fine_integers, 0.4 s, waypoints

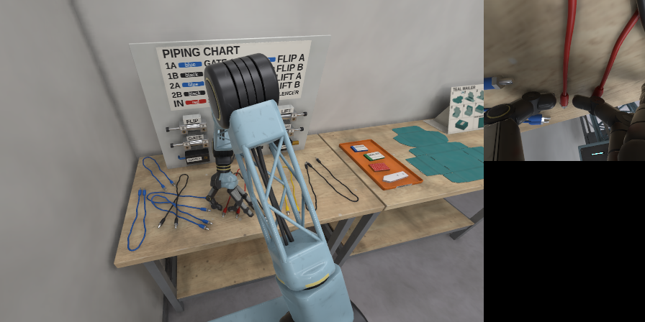R 571 97 9, -45 11 -89, -50 -86 14, 25, tips 0 -25 158, 30 125 157, 0 23 160, -30 122 159. Base. Head -16 40. Camera 21 180 750, 74 -21 -64, -28 -96 0
57067,9726,924,29202,-8363,-7391,2455,0,-2499,15784,3034,12477,15668,0,2286,15997,-3034,12209,15937,0,0,0,-2810,6981

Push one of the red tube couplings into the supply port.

57067,9726,324,29217,-8257,-7292,1151,0,-1954,15769,3034,12388,15671,0,1444,15997,-3034,12424,15724,-24,0,-2,-2815,6983
